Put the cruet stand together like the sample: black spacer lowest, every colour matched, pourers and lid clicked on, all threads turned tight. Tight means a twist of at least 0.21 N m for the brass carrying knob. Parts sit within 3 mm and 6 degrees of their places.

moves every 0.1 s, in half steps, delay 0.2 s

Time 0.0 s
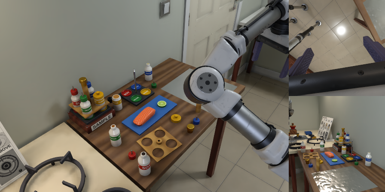C538 R599604414497600501462498592110e534588370

hold
B503497500
B509490500
B518480500
B525472500
B529467500
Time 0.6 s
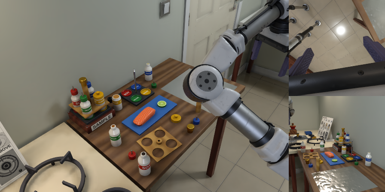C538 R599604417497600502462497592110e534588373

B528468500
B524472500
B517480500
B509490500
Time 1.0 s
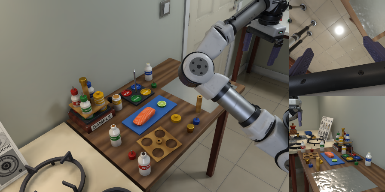C538 R598604436497600501462498592110e532588390

hold
hold
hold
hold
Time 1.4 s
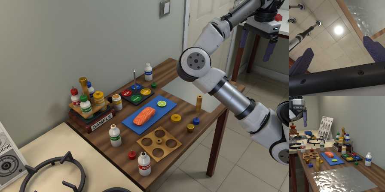C538 R597604441497600501462498592110e532588397

hold
hold
R486502501500500502460e495496488
R468504502498500502460e488494473
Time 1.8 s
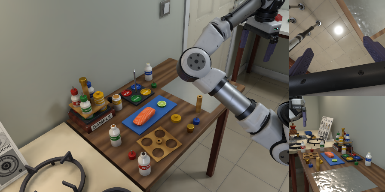C538 R597604440497600501462498592110e532588397

R438508504498500504460e481492453
R414510505496500508500e476490439
R396512506497500510464e478488431
R388514507497502510500e480488431
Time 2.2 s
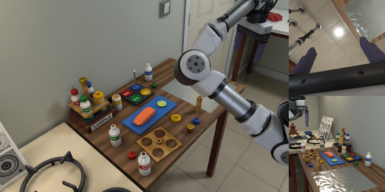C538 R588606441495600500462498592089e529587391

R384514507495502510500e484490437
R384512507495500512500e489492447
R386514507495500512500e491496454
R386514507497500512500e492500462
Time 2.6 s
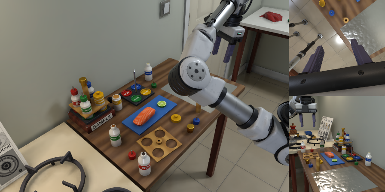C538 R564608442487599497463499593060e525585377

R386514507497500512500e492504470
R386512507495502512500e493506478
R386514507495502512500e493508484
R386514507497500512500e491512490
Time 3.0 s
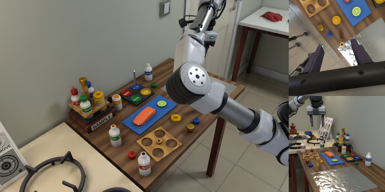C538 R540611444479598493463499593060e523585369

R386514509497500512500e492514496
R386514509495502512500e494512500
R388514509495502512500e494510504
R388512509497500512500e494510508
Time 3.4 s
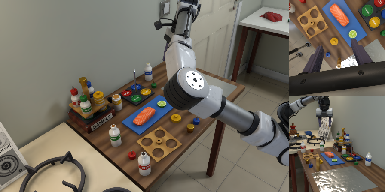C538 R516614445472595490464499593060e522587367

R388512509497500512500e495512512
R386512509497502512500e497512518
R386512511497502512500e497512524
R388512509497502512500e498514528
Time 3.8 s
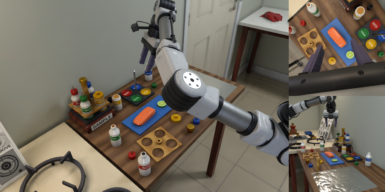C538 R492617446465593486464500593060e520590368

R396512510497502512500e500514534
R406512510497500510500e502514536
R432506508496500508500
R458504506498502506500
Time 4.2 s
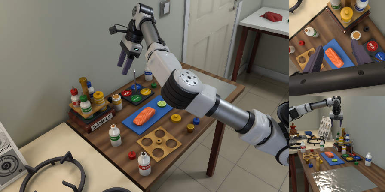C538 R468620447458589484465500594060e520593374

R480502505
hold
hold
hold
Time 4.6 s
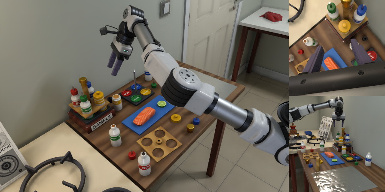C538 R460620448455588483465500594060e520594379

hold
hold
R502510506
R503522512
R503540520
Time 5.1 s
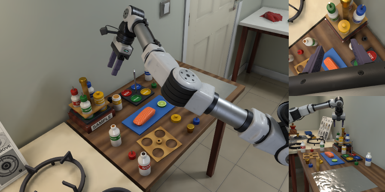C538 R460620448455588483465500594060e520594379

R506556526502502498500
R506574532502504496500
R506584538502502496500e491540521
R508588540502502496500e493538522
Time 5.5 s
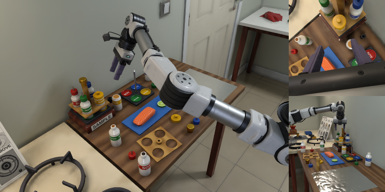C538 R461630453456588484466500594060e519599380

R508586540502504496500e495538522
R508578534502504496500
R506566530502502496500
R503546522
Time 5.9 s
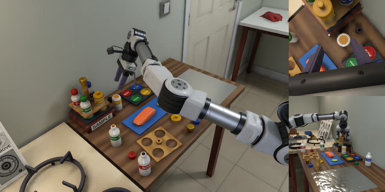C538 R463649461458590486468500595060e517607385

R503528514
R502512506502502500500
hold
hold
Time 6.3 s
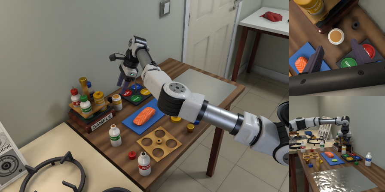C538 R463657465459590487469500595060e517613389

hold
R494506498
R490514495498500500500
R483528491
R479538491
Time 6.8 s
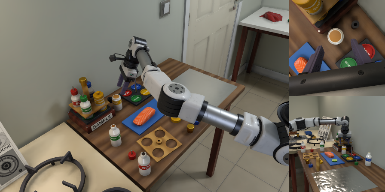C538 R463658465459591488469499595060e517614388

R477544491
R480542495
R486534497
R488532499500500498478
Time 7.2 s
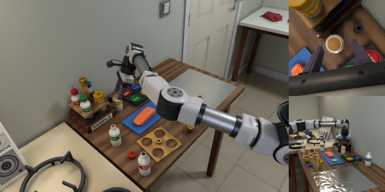C538 R459665463459590487469500595060e516618388

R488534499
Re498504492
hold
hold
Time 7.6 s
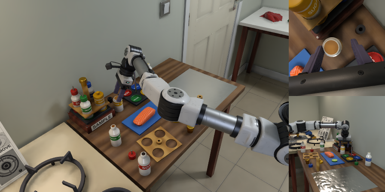C538 R458667463460591485469502595058e516619389

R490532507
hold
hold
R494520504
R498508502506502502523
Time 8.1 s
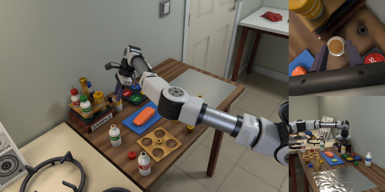C538 R458667462461591484468503595040e516618389

R502500504
R506494504
R508490504
R508486500
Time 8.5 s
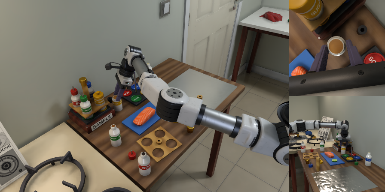C538 R458666462460591486469501595047e516617387

R506490500
hold
hold
hold
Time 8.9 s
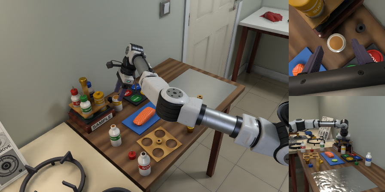C538 R460664462460591487469500595063e515616386

R494514498
R490526497
R488532495
R488528495
R492516496
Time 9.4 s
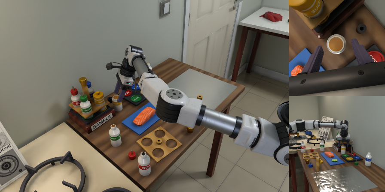C538 R459667462460591487469500595063e515618386

R498506500
hold
R502500500500500500476
R500500500
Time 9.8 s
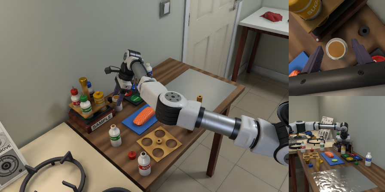C538 R457671461460591487469500595063e515620386

hold
hold
hold
hold
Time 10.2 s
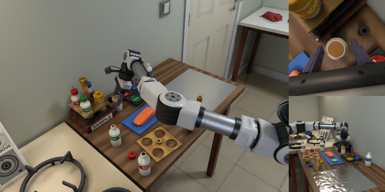C538 R457671461460591487469500595060e515620386

R500500500500500500492
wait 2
R500488500
R500472500
R500446500
R500424500e510460507
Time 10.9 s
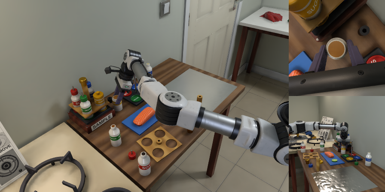C538 R457670461460591487469500595043e515620386

R500404500e515450511
R500396498498502500500e519450513
R499396490e518452505
R499402476500502500500e511454489
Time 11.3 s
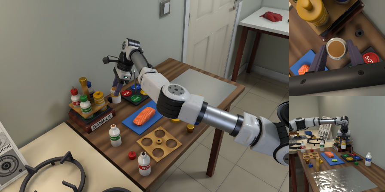C538 R457658461460591487469500595043e517612387

R497416450500504500500e499458456
R494434428500504500500e492464426
R493458412500506500500e485474407
R492482404500506498500e484484399
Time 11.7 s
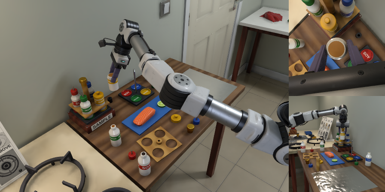C538 R457635456459591488472500596043e519602384

R495516410500504498500
R496544424500504498500
R497570450
R498582472500502500500
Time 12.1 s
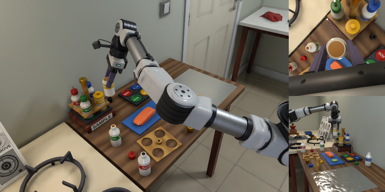C538 R455630437459591490476500597043e516599363

R499588488e488536475
R500588496e491532484
R502586500
R502584500
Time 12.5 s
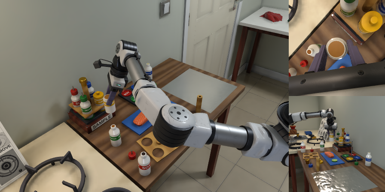C538 R455647429459591490477500597043e513607352

R502572498
R502556500
R500538500
R500526500500500500511
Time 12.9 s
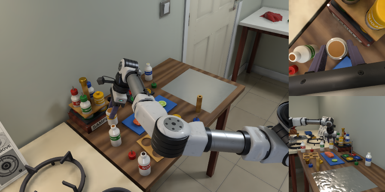C538 R455664429459591490477500597043e511615350

R500512500
hold
hold
hold
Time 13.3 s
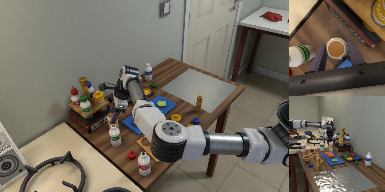C538 R455670429459591490477500597046e510618350

hold
R504490500e502486500
R510478501
R518456505
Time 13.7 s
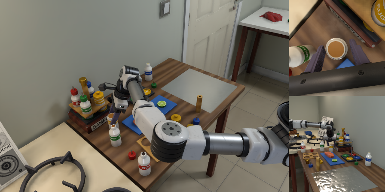C538 R455670429459591490477500597054e510618350

R522442507500502500500
R519438509500506500500
R515444511500510500488
R522466529500518500500e504480508
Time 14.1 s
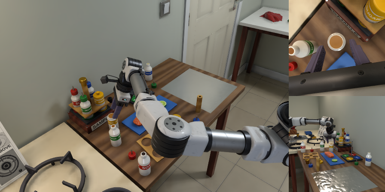C538 R459660430458591491478500598054e511613350

R529490546500526502500e503490512
R526510561500532502500e499502520
R514516567500534502500e496514530
R498514572500536504500e494518540
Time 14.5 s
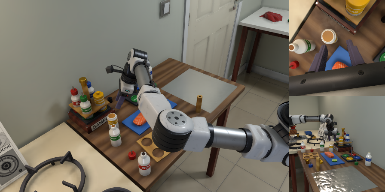C538 R464655437457590497493500600042e512609352

R482512573500536504500e496518542
R470510572502536504500e497518546
R464510572502536502500e499522548
R462512570500536502500e501522552
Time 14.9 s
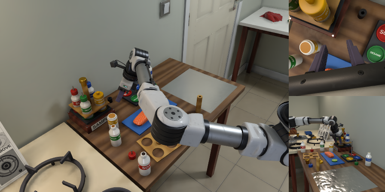C538 R463657451455589507516500599042e511613359

R464516568500534504500e503524552
R469528560502532504500e501528546
R475538550502528504500
R484536529502518502500
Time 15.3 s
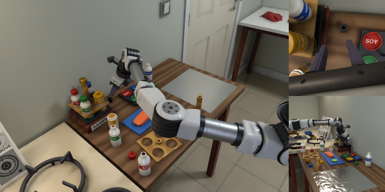C538 R455661468458588520544500590042e511617371

R493528512500510502500
R498516502
hold
hold
